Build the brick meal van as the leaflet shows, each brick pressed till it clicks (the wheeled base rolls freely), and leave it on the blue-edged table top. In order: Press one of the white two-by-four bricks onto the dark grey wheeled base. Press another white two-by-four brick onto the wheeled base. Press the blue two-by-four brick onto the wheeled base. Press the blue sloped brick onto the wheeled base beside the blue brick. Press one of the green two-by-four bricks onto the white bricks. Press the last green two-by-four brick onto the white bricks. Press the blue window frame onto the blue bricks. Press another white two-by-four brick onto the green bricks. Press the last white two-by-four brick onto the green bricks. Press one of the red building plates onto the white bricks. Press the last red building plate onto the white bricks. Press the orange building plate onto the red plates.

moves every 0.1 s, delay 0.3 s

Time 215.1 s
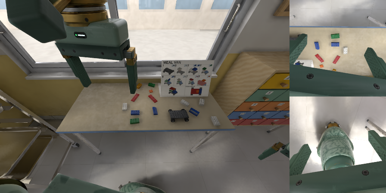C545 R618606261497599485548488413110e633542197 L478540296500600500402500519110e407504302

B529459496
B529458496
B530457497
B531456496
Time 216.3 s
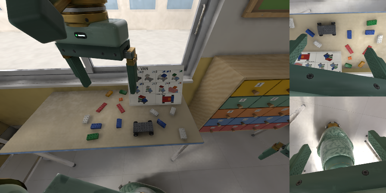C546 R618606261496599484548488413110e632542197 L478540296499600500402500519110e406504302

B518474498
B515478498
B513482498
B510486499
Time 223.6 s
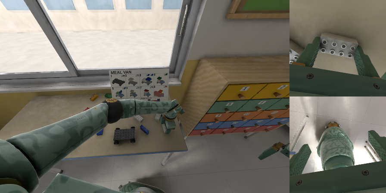C545 R618606261497599485548488413110e635542198 L533652325500600500513500401063e467576305

hold
L499490499500501500490e498498502
L498479499500503500500e493492507
L492467499500511500500e485484514
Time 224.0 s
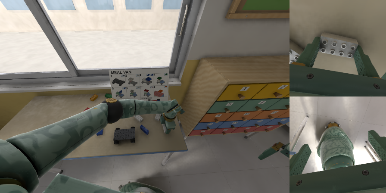C545 R618606261497599485548488413110e635542198 L533652325501600500513500401063e467576305

L483463496500521501500
L467473494500527501500
L454487491499530501500
L447496489499530501500
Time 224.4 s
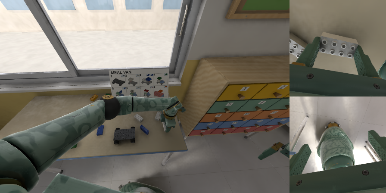C545 R618606261496599485548488413110e634542198 L532644325501600501505501400062e463572308

L445500489499530501500
L445502489499530501500
L445502489500530501500
L445502489500530501500
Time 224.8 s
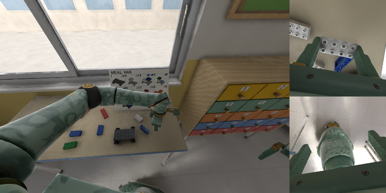C545 R618606261496599485548488413110e635542198 L515637321501600501463501407062e444565314

L445502489499531501500
L445502489499531501500
L446502490500530501500
L450502490500527501500e457489482
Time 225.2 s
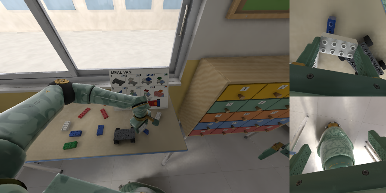C545 R618606261496599485548488413110e635542198 L491637317501600501427501432062e422560314

L457504491500524501500
L471509494500519501500
L486512498500513501500
L495509500
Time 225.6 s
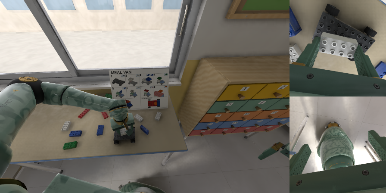C545 R618606261496599485548488413110e635542198 L469638312501600501405501470062e402554308

L499504499500502500500
hold
hold
L500499500
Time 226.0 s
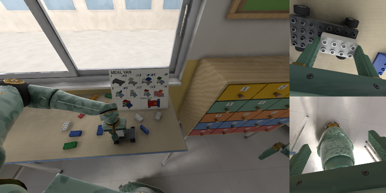C545 R618606261497599485548488413110e634542198 L460642311500600500400500490062e397554304

hold
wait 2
L499499494499499500500
L498499488
L499501490499499501500
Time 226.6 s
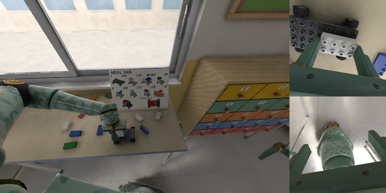C545 R618606261497599485548488413110e635542198 L461642310500600500400500491062e397554304

L500502497
L500503500
L500503500
L500504499
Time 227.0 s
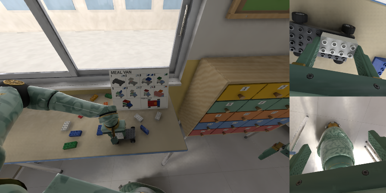C545 R618606261497599485548488413110e635542198 L460642307499600499401499490062e396554304

L499506499
L499510499
L499513500
L498513500
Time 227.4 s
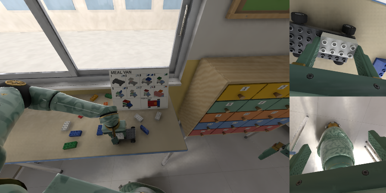C545 R618606261497599485548488413110e635542198 L461643307500600499401500490062e397555304

hold
hold
L498512500
hold
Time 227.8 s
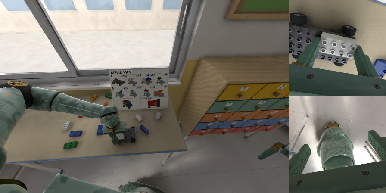C545 R618606261496599485548488413110e634542199 L461644308500600499401500490062e397556305

L498510500
L497504500
L497501500500500500510
L499500500500500500509
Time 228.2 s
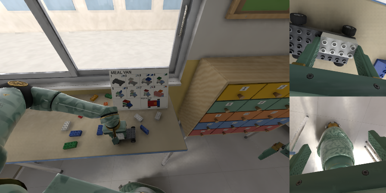C545 R618606261496599485548488413110e634542199 L461644308500600499401500490062e397555305

hold
hold
hold
hold
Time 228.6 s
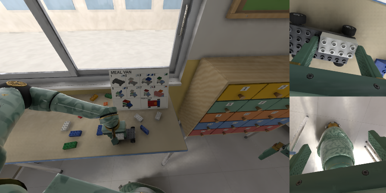C545 R618606261497599485548488413110e635542198 L460644307500600499401500490071e397555304

L500490500500499500500
L502480501500497500500
L514479509500492500500
L528485518500486500500
L538492526500483500500
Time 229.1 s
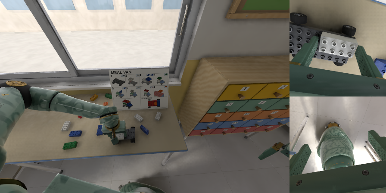C545 R618606261497599485548488413110e635542198 L460643307500600499401500489071e396554304

L544496530500481500503
L545499530500481500500
L546499530500481499500
L545499530500481499500
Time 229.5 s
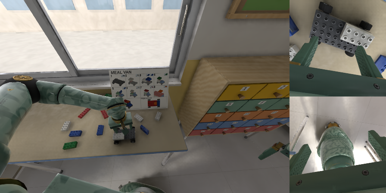C545 R618606261497599485548488413110e635542198 L471636315500600499404499471071e405553309

L545499531501481499500
L545499531501480500500
L545499531501480500503
L546499532501481499500
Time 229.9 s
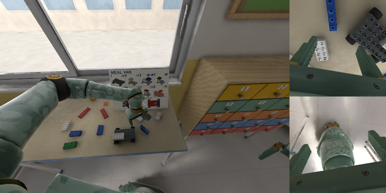C545 R618606261497599485548488413110e635542198 L490636328500600498417499445074e424557315

L544501530501481499500
L537510526502483500500
L530518521502485500500
L516521512502488499500
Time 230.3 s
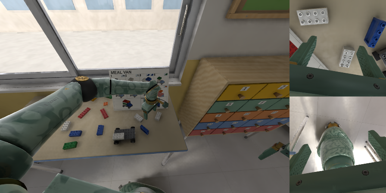C545 R618606261497599485548488413110e634542198 L510635342500600498437499423077e446559316

L506519505501492499500
L500512502501496500500
hold
hold
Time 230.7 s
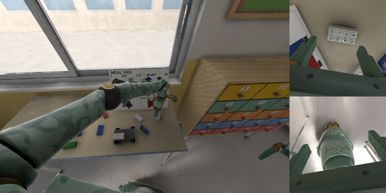C545 R618606261497599485548488413110e634542198 L523642350500600499456499410077e467564310

hold
L499507494
L498514489501500500500
L498517491
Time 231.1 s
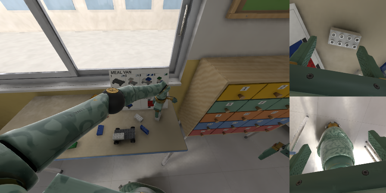C545 R618606261497599485548488413110e634542198 L523645351500600499459499409077e470566308

L499516497
L500511499
hold
hold
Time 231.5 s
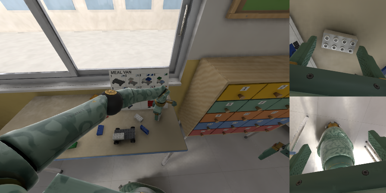C545 R618606261497599485548488413110e635542198 L523649348500600500459500409077e468568308

L499499500500500500478
hold
hold
L500500499
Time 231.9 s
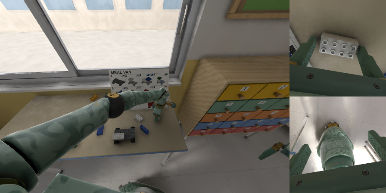C545 R618606261497599485548488413110e634542198 L523652348500600500459500409077e470570306

hold
L500500500500500500492
hold
hold
hold
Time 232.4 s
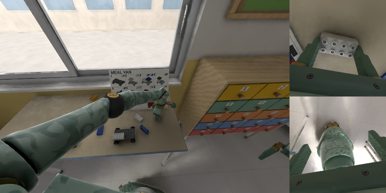C545 R618606261497599485548488413110e635542198 L523652347500600500459500409063e469570307

L500490499500500500490
L499479499500502500500
L494468497500507500500
L486464493500514500500
L473470486500518500500
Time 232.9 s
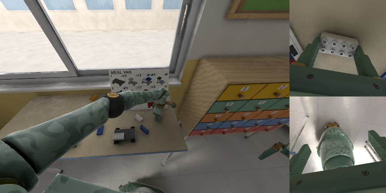C545 R618606261497599485548488413110e634542198 L523651347500600500459500409062e469569307

L460481479499519500500e445488513
L454491476499520501500
L453496476499520501500
L452498475499520501500
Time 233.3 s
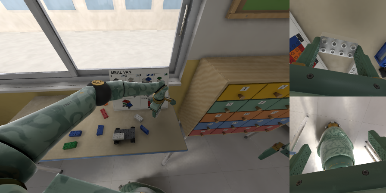C545 R618606261496599485548488413110e634542198 L517638345500600502443502418062e454561315

L452498475499520501500
L452498475499520501500
L452498475499520501500
L452498476499520501500
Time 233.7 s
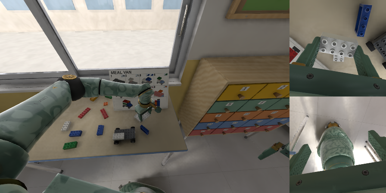C545 R618606261496599485548488413110e634542198 L497635334501600502422501438062e430557316

L452499476499520501500
L456500478500518501500
L463501481500516500500
L476506488499513500500
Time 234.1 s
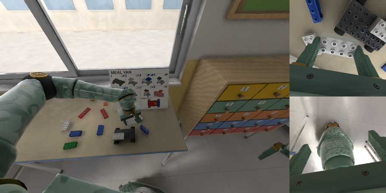C545 R618606261496599485548488413110e635542198 L476634323500600501407501464062e410552312

L489511494499508501500
L495510498500504501500
hold
hold
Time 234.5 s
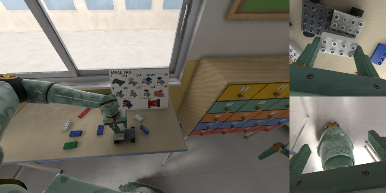C545 R618606261497599485548488413110e635542198 L461635316501600501401501487062e396549305

L500500499
hold
hold
hold
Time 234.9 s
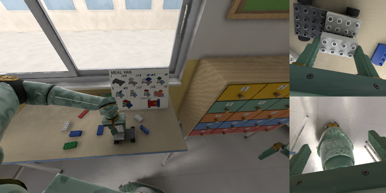C545 R618606261497599485548488413110e635542198 L460637315500600500400500491062e396550304

L499504501499500500500
L498510502
L499512501499499501500
L500510500
L500507499500500500500
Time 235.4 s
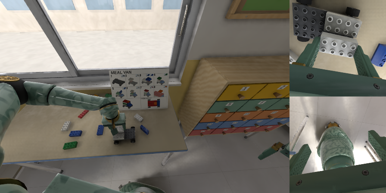C545 R618606261497599485548488413110e635542198 L460639315500600500400500491062e396551304

L499505499
L499504500
L500505500
L500509500
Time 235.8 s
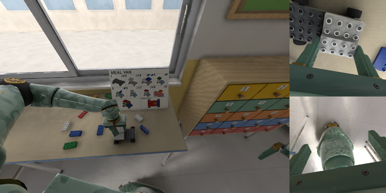C545 R618606261497599485548488413110e635542198 L459643315500600499400499490062e397553305

L499513500
L499513500
hold
hold
